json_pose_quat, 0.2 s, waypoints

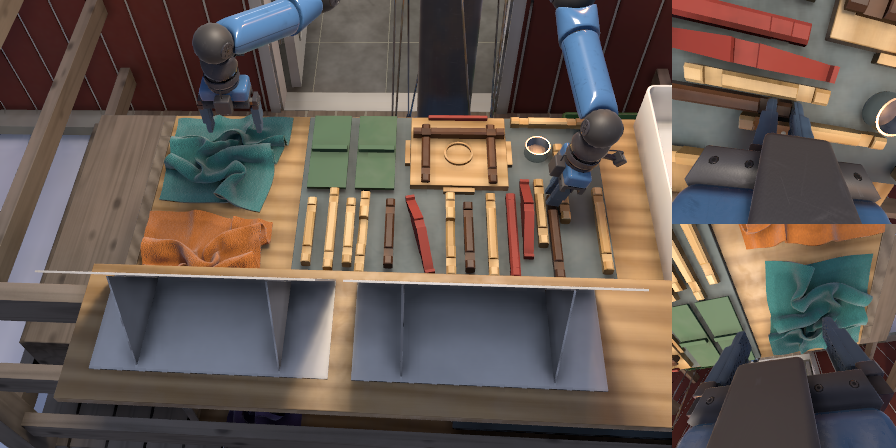R 468 -470 218, 0 0 -100, 0 -100 0, 94. L 515 212 48, 0 -25 -97, -100 -1 0, 19. Base. Camera 1501 -99 1366, -56 -10 -82, -7 99 -7
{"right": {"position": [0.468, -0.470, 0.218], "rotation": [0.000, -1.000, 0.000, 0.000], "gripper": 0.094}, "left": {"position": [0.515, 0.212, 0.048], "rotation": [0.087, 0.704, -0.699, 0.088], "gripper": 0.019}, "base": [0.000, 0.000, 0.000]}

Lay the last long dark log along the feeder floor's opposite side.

{"left": {"position": [0.514, 0.212, 0.057], "gripper": 0.000}}
